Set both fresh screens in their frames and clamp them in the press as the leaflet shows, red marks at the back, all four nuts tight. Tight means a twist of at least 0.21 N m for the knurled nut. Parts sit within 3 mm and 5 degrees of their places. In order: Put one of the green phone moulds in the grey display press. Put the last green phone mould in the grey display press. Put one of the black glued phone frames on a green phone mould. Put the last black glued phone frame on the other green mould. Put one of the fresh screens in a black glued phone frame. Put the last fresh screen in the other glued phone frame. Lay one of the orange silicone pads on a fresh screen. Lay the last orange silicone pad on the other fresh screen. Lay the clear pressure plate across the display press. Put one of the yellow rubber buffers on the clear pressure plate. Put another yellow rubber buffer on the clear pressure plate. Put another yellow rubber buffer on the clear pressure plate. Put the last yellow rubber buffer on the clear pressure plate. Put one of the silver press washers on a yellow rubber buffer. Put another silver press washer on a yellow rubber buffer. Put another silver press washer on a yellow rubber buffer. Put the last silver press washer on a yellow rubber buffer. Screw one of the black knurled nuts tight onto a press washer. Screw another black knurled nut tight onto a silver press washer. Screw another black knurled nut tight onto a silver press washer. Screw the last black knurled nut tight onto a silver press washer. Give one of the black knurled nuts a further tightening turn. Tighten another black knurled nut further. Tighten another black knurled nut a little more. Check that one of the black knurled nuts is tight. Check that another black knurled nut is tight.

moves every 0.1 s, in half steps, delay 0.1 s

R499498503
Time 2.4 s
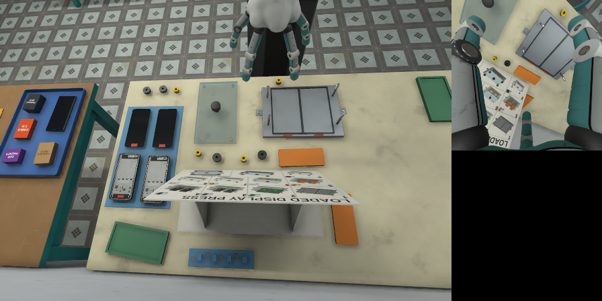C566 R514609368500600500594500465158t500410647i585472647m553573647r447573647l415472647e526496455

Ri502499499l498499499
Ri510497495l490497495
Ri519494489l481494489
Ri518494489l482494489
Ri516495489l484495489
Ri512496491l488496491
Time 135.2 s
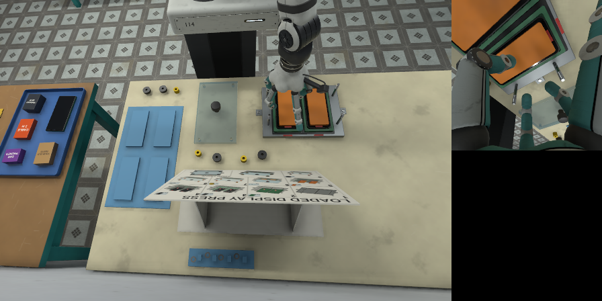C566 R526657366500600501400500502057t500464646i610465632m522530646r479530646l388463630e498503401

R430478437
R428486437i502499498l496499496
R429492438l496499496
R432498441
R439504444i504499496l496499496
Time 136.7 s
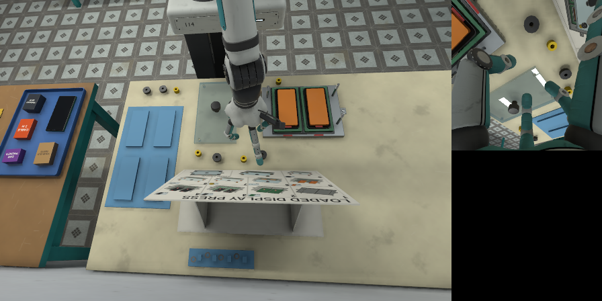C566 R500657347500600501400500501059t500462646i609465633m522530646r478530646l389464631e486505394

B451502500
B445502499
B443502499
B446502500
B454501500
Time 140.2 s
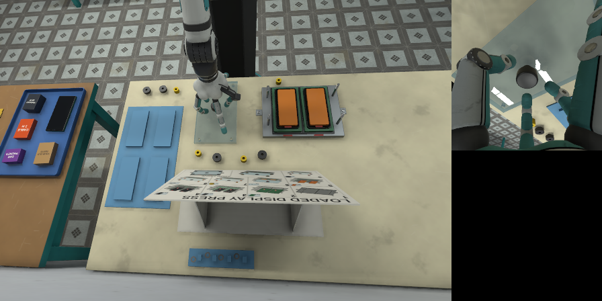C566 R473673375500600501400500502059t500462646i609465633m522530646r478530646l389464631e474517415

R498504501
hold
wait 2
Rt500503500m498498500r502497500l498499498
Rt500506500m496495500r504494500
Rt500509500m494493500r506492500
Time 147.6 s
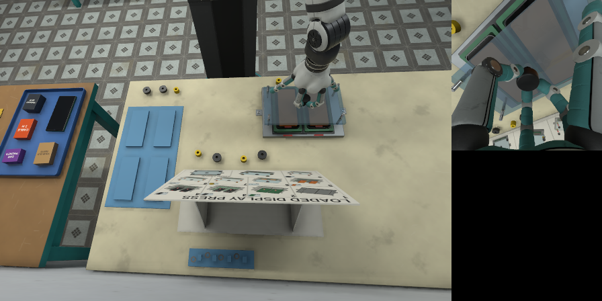C566 R545664371500600500497500400026t500479645i600468640m513518646r489516645l403469642e511520422

Rt501524485
Rt501524485
Rt501524485
R498500501t501519489m489485490r511486490
R498498501t500507497m496495497r504495497l499500500
Rt500499500m500501500r500501500
R499496503
R499492503m501500500r500501500
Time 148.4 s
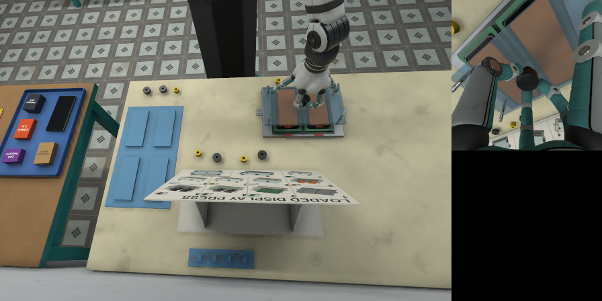C566 R545664370500600500497500400030t500477646i600468640m514519646r487518646l403469642e511520422

R499482503t500500499m501500499r500500499l501500501
R497470504500502500500t500497500i501500499m502502500r498502500l500500501
R491464509500512500500t500492500i505498496m504506500r494507500l495498496
R486464516500522500500t500489501i508497494m506509501r492510501l493497494
R483472523500530500500t500488501i509497493m507510501r492511501l488496490
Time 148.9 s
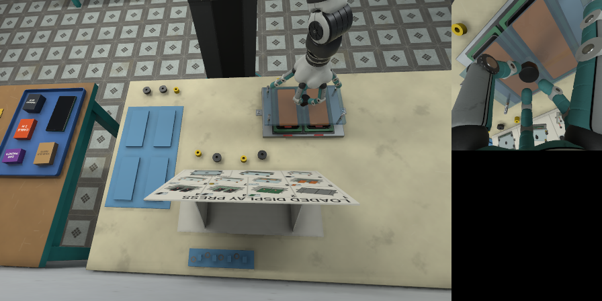C566 R544656373500600500485500401047t500468646i605466636m519525646r482525646l401468641e509515426

R482480526500534500500t500488501i508497493m507511501r492511501l488496490
R482486526500536500500t500488500m507510500r493510500l491497492
R482490526500536500500t500488500i504499496m507510500r493510500l494498495
R480494526502536499500t500488500m507510500r493510500
R480494526502536499500t500489500m507510500r493510500
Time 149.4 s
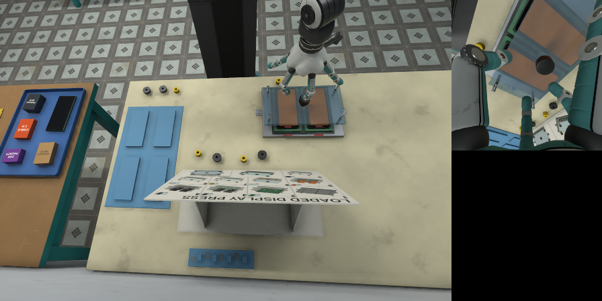C566 R540654379500600500456500410080t500451647i609465633m528539647r472538647l394466635e505511431

R481496528500536500500t500489500m507510500r493510500l496499497
R483496527500536500500t500489500m507510500r493510500l496499497
R482498526500536500500t500489500m507510500r493510500l496499497
R480500526500536500500t500489500m507510500r493510500l496499496
R480498526500536500500t500488500m507510500r493510500
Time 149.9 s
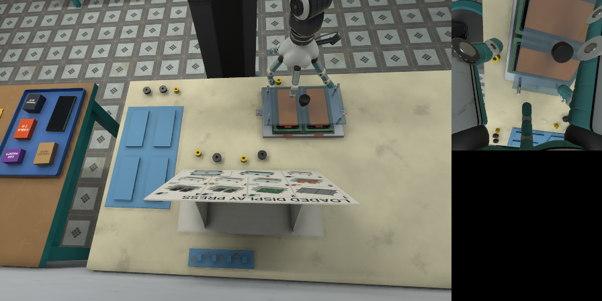C566 R535654385500600500428500431116t500434647i609465633m539553647r462553647l390464632e503507435

R482498526500536500500t500488500m507510500r493509500
R483502527500536500500t500490500m506508500r493509500
R483502527500536500500
R480502526500536500500
R480502526500536500500
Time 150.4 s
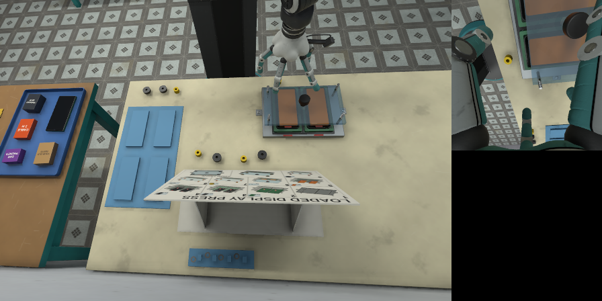C566 R530654392500600500408500460143t500420647i609465633m546564647r453565647l387464629e500505438

R480502526500536500500
R482504526500536500500
R480506526500536500500
R482506526500536500500
R482506526500536500500
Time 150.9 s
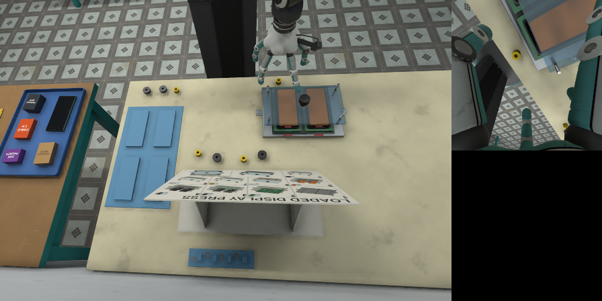C566 R526656399500600500400500494144t500420647i609465633m546564647r453565647l387464629e499504440

R480508526500536500500
R480508526500536500500
R481510528500538500500
R482512526500538500500
R482514526500536500500
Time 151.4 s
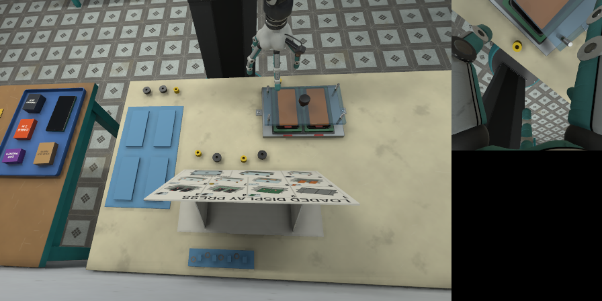C566 R521659406500600500404500529144t500420647i609465633m546564647r453565647l387464629e498503441

R482518526500534500500
R482526526500532500500
R485540519500524500500
R492550511500514500500
R496546505500506500500
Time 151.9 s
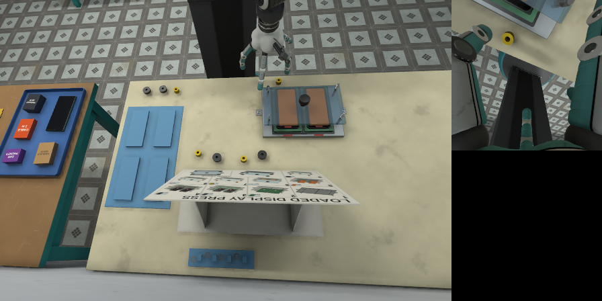C566 R517668411500600500415500552144t500420647i609465633m546564647r453565647l387464629e502508434

R496534502
R496518502
hold
hold
hold
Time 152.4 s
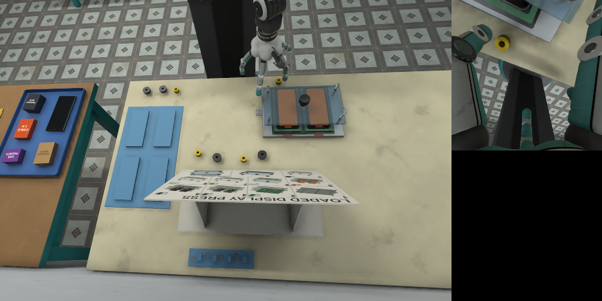C566 R517673411500600500415500553144t500420647i609465633m546564647r453565647l387464629e505511430

R498510501
R498520501
R499524503
R500522500
R498516501
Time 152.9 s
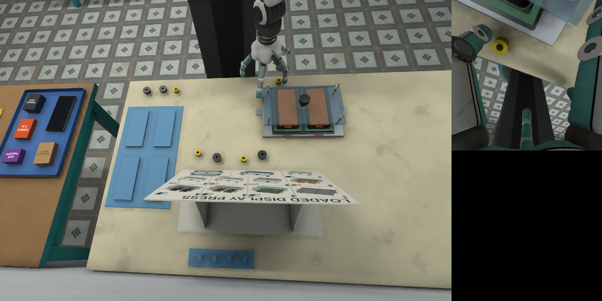C566 R517678411500600500415500553144t500420647i609465633m546564647r453565647l387464629e508515426

R498510501
hold
R499500503
hold
hold
Rt500503500
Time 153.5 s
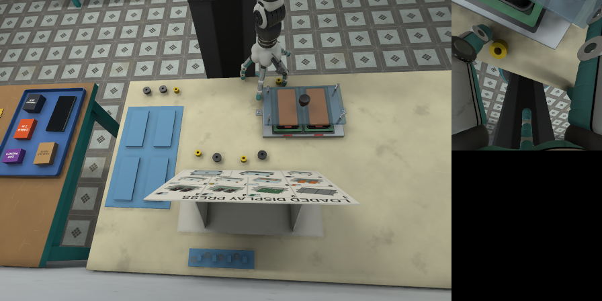C566 R517680411500600500415500553143t500421647i609465633m546564647r453565647l387464629e508517425

Rt500506500m498497500r502497500
Rt500509500m496494500r504494500
Rt500510500m494492500r506492500
Rt500508500m494492500r506492500
Rt500505500m494492500r506491500
Rt500504500m494492500r506491500
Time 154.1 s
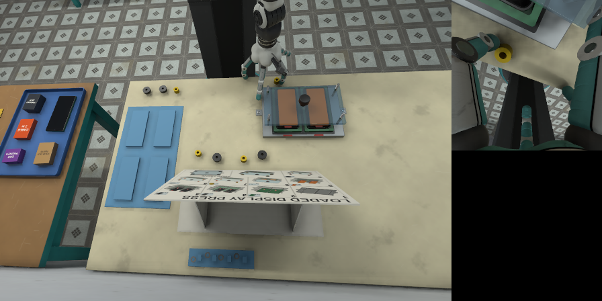C566 R517680411500600500415500553116t500433647i609465633m538553647r461553647l387464629e508517425

Rt500505500m494491500r506491500
Rt500506500m494491500r507491500
Rt500507500m494491500r507491500
Rt500508500m493491500r507491500
Rt500508500m493491500r507491500
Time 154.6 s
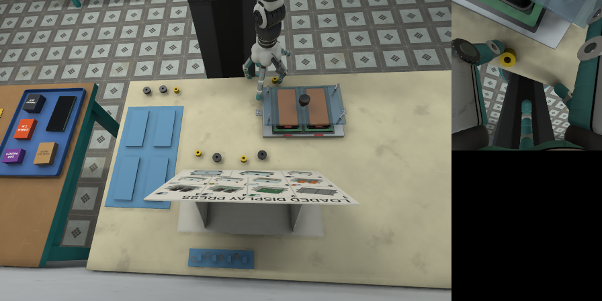C566 R517680411500600500415500553091t500442647i609465633m530541647r470542647l387464629e508517425

Rt500508500m493490500r507490500
Rt500509500m493490500r507490500
Rt500510500m493490500r507490500
Rt500511500m493490500r507490500
Rt500511499m493490499r507490499
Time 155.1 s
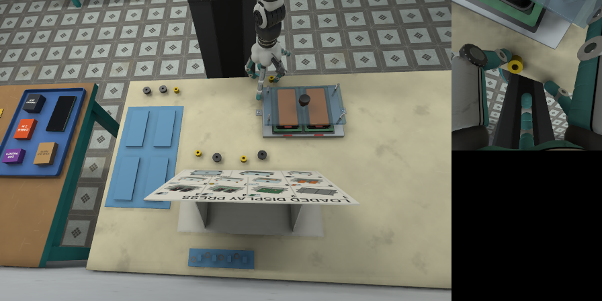C566 R517680411500600500415500553059t500456647i609465633m520527647r480528647l387464629e508517425

Rt500511499m493490499r507490499
Rt500511500m493490500r507490500
Rt500511500m493490500r507490500
Rt500511501m495493500r507491500
Rt500511500m496495499r504495499
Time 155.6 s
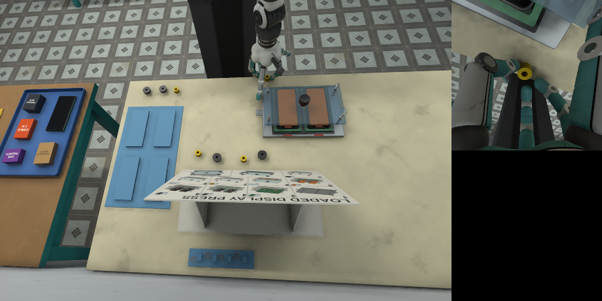C566 R517680411500600500415500553025t500473647i609465633m510514647r490514647l387464629e508517425

Rt500511500m497497499r503497499
Rm499499499
Rt500503498i503499497m497496498r503496498l501500501
Rt500504497i500500499m495493497r505493497l505501504
Rt500501497i497501502m496494497r503495498l506502505
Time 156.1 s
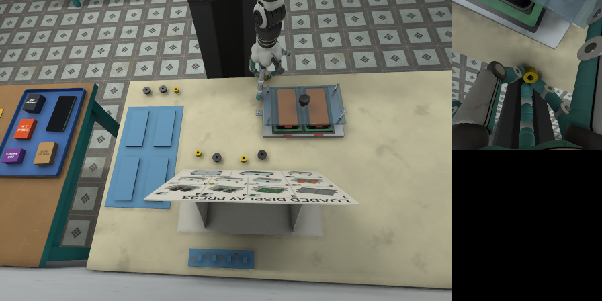C566 R517680411500600500415500553012t500482646i608465634m508511646r494508645l388464630e508517425

Rt500501499m498496498r502498499l506502505
Rt500502499m498496498l506502505
Ri502499499r502500500l506502504
Rm497497498l506502504
Ri502499498l506502504
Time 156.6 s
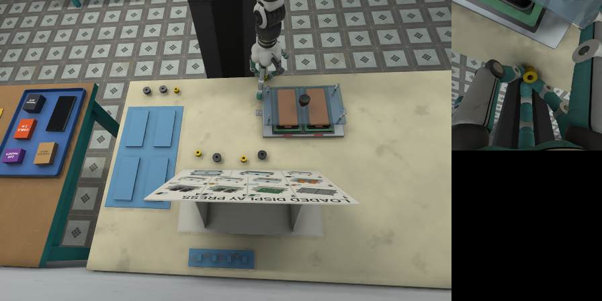C566 R517680411500600500415500553010t500482646i603466637m508510647r495506645l398467637e508517425

Rm496496498r502499499
Rt500503499i498501502l504501503
Ri495502503m496495497l504501503
Rr502499499
Rt500504498i497501502l503501502
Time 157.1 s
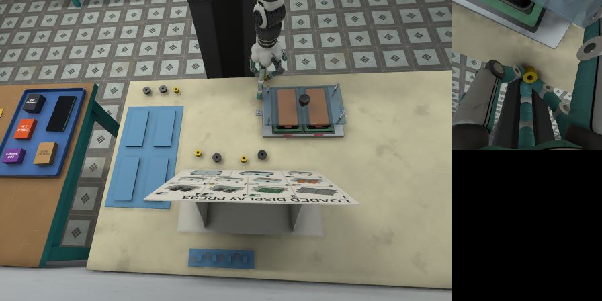C566 R517680411500600500415500553009t500482646i599468640m507510647r495505645l404469642e508517425

Ri495501503m496495497r502498499
Ri495502503l502501501
Ri496501502m496494496l502501501
R496496502t500504498i497501502r503499499l502501501
R496486502i496501502l503501501
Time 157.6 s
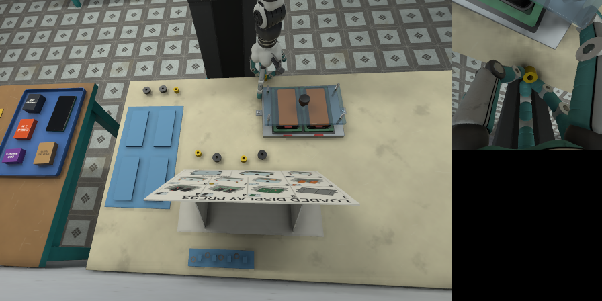C566 R517680411500600500415500553008t500482646i594469643m507510647r495504644l407470643e508516425

R498474501l503501501
R498458501t500505498m495493496l503501501
R499446494i498501501
R499440473i498501501
R500442453m495492495r503499498
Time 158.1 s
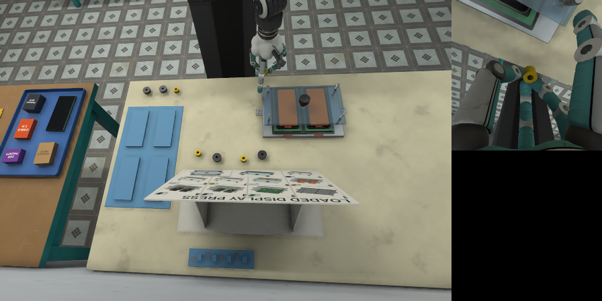C566 R517668408500600500415500553007t500483646i590471645m507510647r495503644l410471645e502508434

R499448435t500506497
R501456425m494491494r503498498
R501468429
R499478439
R499488455
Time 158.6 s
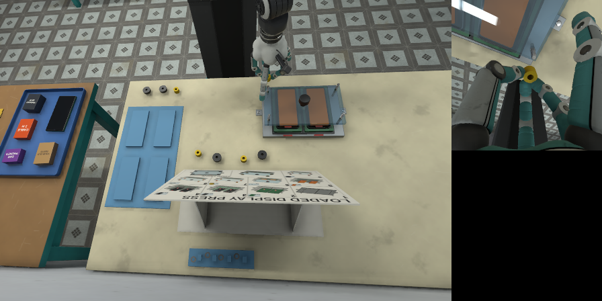C566 R518658390500600500415500553007t500483646i590471645m507509647r496503644l410471645e496506434

R499496469
R499498485
hold
hold
hold
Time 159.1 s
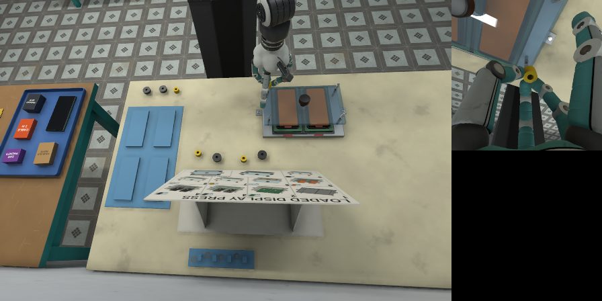C566 R518657385500600500415500553007t500483646i590471645m507509647r496503644l410471645e496507432

hold
R498506501
R498514501
R498516501
R498516501
R498516501
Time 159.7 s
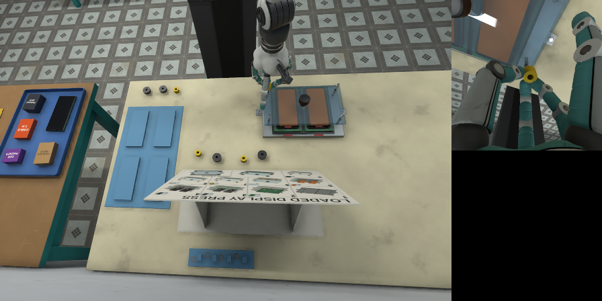C566 R518660385500600500415500553007t500483646i590471645m507509647r496503644l410471645e497509430

R497518504
R497520504
R498520501t500504498m496498497r500505502
R499520498t500503498m495497497r501504503
R499498498t500501500i503499498m497499499r499506506l497499499
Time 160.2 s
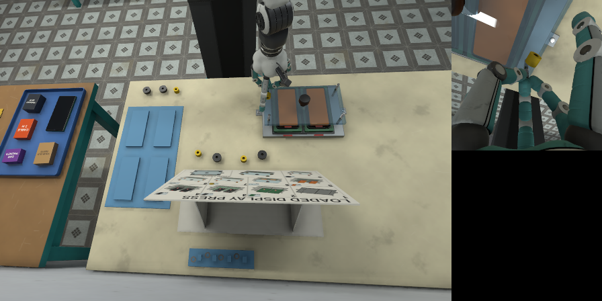C566 R518663386500600500415500553001t500487644i590471645m507506645r498498638l410471645e498510428

Rt500500501i506498497l494498497
Rt500501499i507498496m498499498r498508504l494498497
Rt500503498i504499498m497498497r498507503
Rt500504498i501500500m496497497l499500500
R497498504t500503499m497497498
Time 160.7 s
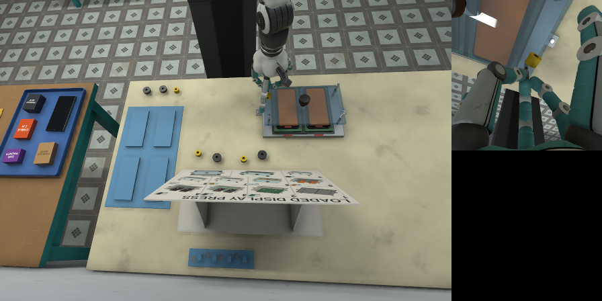C566 R518663385500600500415500553002t500487644i596469642m506508645r497499640l404469642e498510428

R494486510t500497501i505498497m501503500r495512506l495498497
R491474516t500488502i511496492m508511501r489520507l488496491
R492470518t500483503i515495488m511515501r487522505l488496491
R492474515i512496491l488496490
R494484510i508497493
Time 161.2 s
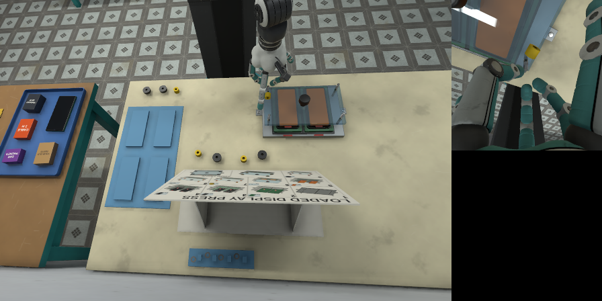C566 R516657388500600500415500553037t500472647i609465632m515521646r485521646l393465633e495506434

hold
hold
hold
R505486488
R512472476
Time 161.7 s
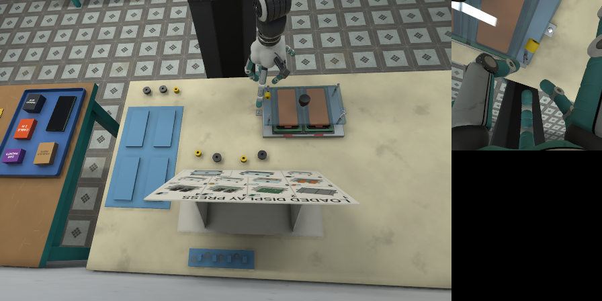C566 R517656388500600500415500553044t500470647i613463629m518524647r483524647l388464630e495505435

R512468471
R512468471
R512468471
R513470473
R507480483
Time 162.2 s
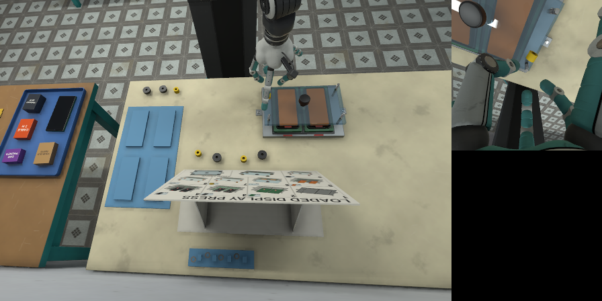C566 R520648380500600500415500553044t500470647i613463629m518524647r483524647l388464630e494504436

hold
hold
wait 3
R497500504
hold
hold
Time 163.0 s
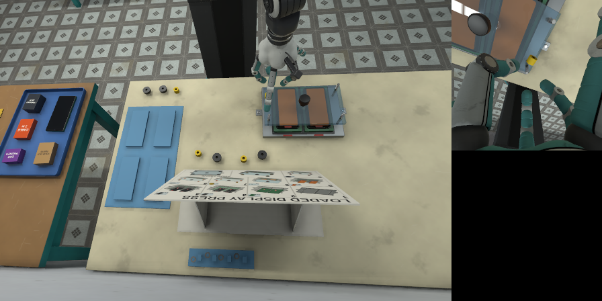C566 R521647379500600500415500553044t500470647i613463629m518524647r483524647l388464630e494504436

hold
R495508503500492500500t500501500m499500500r500499500
R492518502500482500500
R492524502500480500500
R493522504500480500500
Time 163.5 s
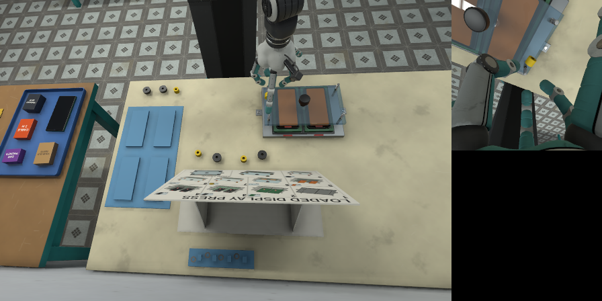C566 R520651379500600500410500544042t500471647i613463629m517524647r483523647l388464630e495506434

R493520504500482500500
R493520504500482500500
R492520502499480498500
R492520502499480498500
R493520504500482500500
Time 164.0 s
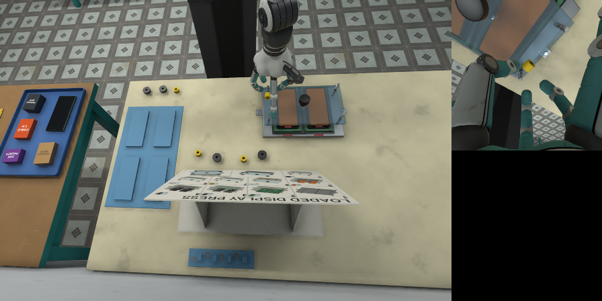C566 R518657379500600500404500527042t500471647i613463629m517524647r483523647l388464630e496508430

R493522504500482500500
R492532502500482500500
R494538501500482500500
R495534503
R497524504
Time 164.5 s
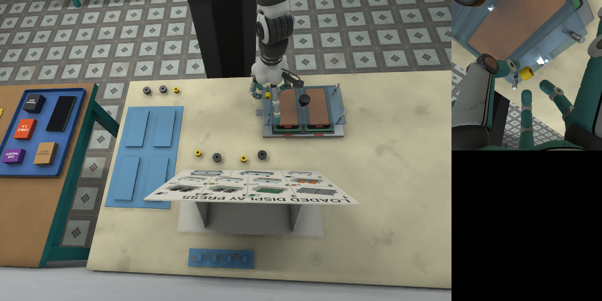C566 R517666379500600501401500512042t500471647i613463629m517524647r483523647l388464630e498513424

R499514503497500499500
R498510501
hold
hold
Rt500502500m499498500r501499500l499500499
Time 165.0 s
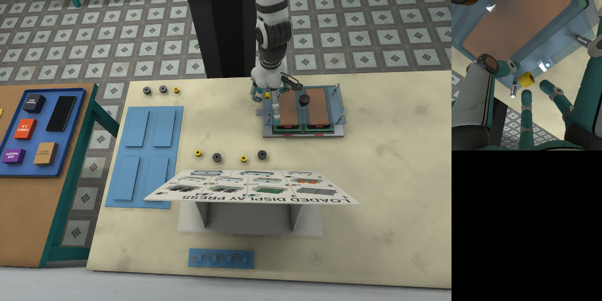C566 R517668379500600500401500512042t500472647i613463629m517524647r483523647l388464630e499515422

Rt500506500m497495500r503496500
R498498501t500509500m495493500r505493500
Rt500511500m494491500r506491500
Rt500505500m497495500r505494500
Rt500505500m497495500r503496500
Rt500502499m499498499r501498499
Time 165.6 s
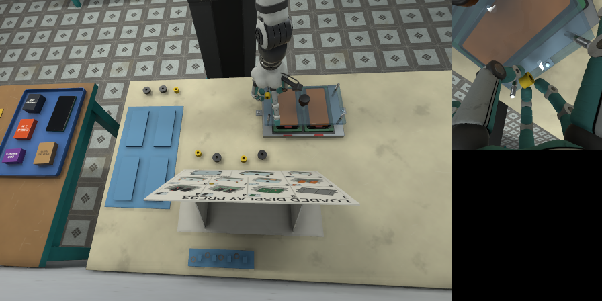C566 R517668379500600500401500512022t500482647i613463629m511516647r489516647l387464629e499515422

Rt500505497i497501503m497496497r502496497l501500501
Rt500506496i494502505m496495496r504495496l504501504
R498496501i494502505r503495497l506502505
R500492500i494502505l506502505
R505492493i494502505l506502505
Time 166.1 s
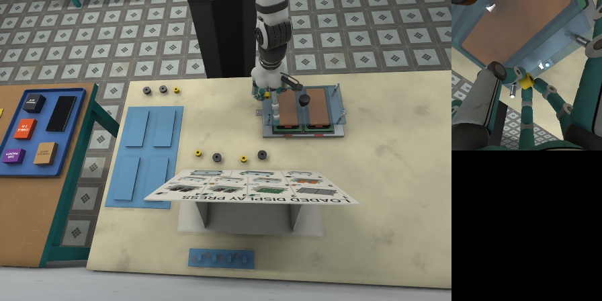C566 R517668379500600500401500512018t500484646i607465634m510514646r490515646l392465633e499514422

R510494485i494502505l506502505
R515496476i494502504l506502504
R519498472i494502504l506502504
R516500475i494502504l507502504
R513502482i493502504l506502504
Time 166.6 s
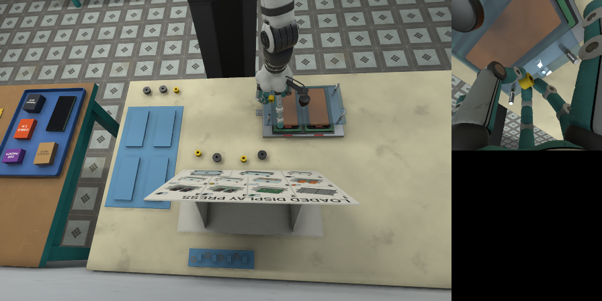C566 R521667373500600500401500512018t500484646i599468640m510514646r490515646l400468639e501517420

R506502490
R503502496i496502502m498495498l505501503
Ri496502502l506502503
hold
hold
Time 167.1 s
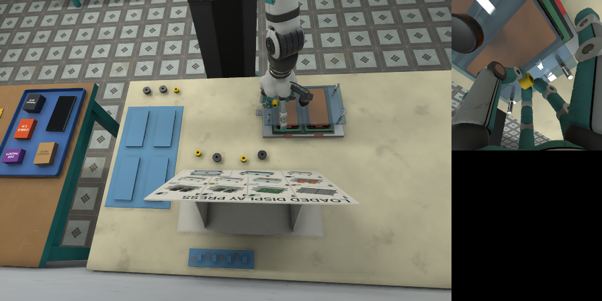C566 R523668371500600500401500512018t500484646i591470644m510514646r490514646l408470644e501518419

Rt500503499m498498499r501498499l500500501
R498496501t500501500i502499499m499500500r499500500l498499499
Rt500499500m500501500l498499499
R497496504m501501500r500501500
R497496504t500499500r500501500
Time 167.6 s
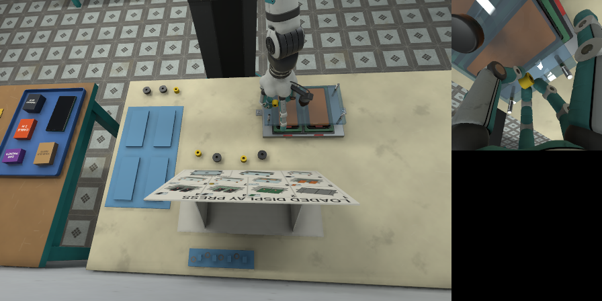C566 R523667371500600500401500512021t500483646i592470644m511515647r489515646l408470644e501518419

R498494501t500499500m501501500r499502500
R494494494t500495500i501500499m503504500r497504500l498500499
R490492485t500491500i511497494m505507500r495507500l489497494
R483492482t500488500i513496492m507509500r493509500l485495490
R478492484t500489500i513496491m506508500r494508500l486495490
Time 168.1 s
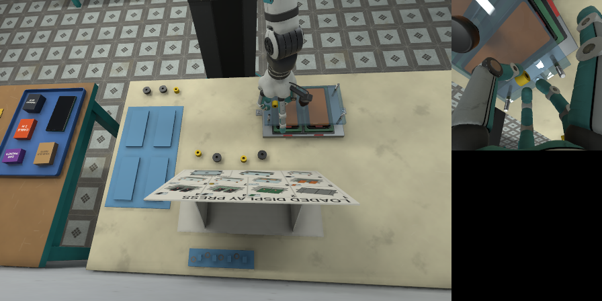C566 R521666368500600500401500512036t500474646i601468639m515521646r485522646l399467639e500518419

R475494491i509497493l489496492
R473496496i508497493l493498494
R476498502i506498495
R480498504l499500499
R487498505i502499498l498499498
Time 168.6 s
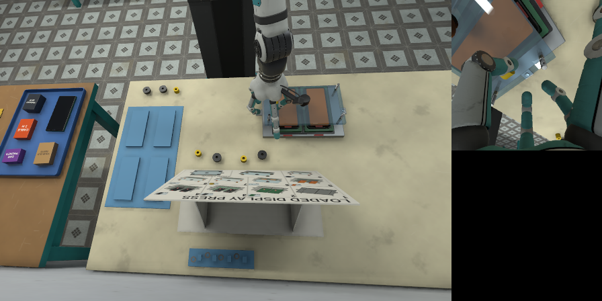C566 R515666367500600500401500512050t500467646i612464630m519526646r481527646l391465633e497517418

R491498505l498499498
Rl496499496
Ri502500498
hold
Rl498499498
Ri503499497
R501498502
R505496504l496499496
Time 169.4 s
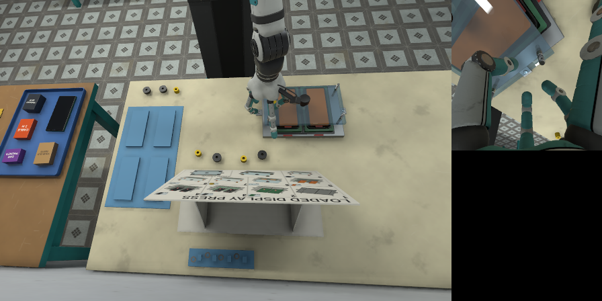C566 R514666367500600500401500512050t500467646i612464630m519526646r481527646l391464633e496517419

R504496507i502499498
R500496509
R498494510l498499498
R499492512i500500499
R499494512
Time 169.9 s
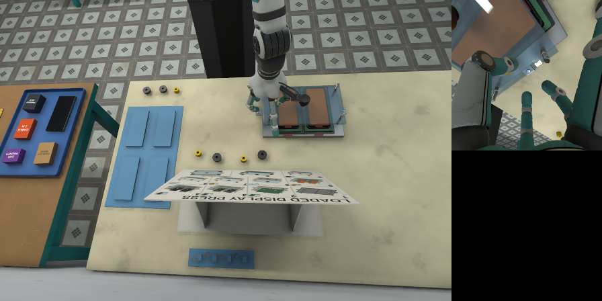C566 R515665369500600500401500512050t500467646i613463629m519526646r481527646l390464632e496515420

R499494512l496499496
R499494512i503499497
R499494514i504499496
R498496513
R499496512i504499496
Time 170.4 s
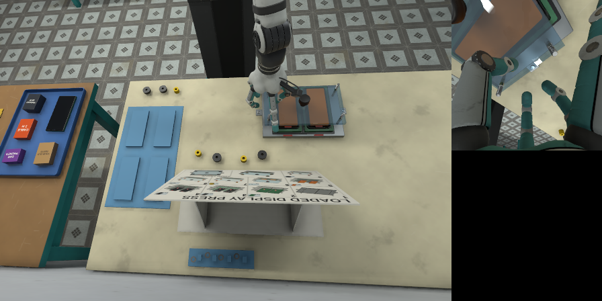C566 R515664372500600500401500512050t500467646i610464632m519526646r481527646l390465632e496514422

R499496512
R499494512
R502492508
R506490508
R514488509
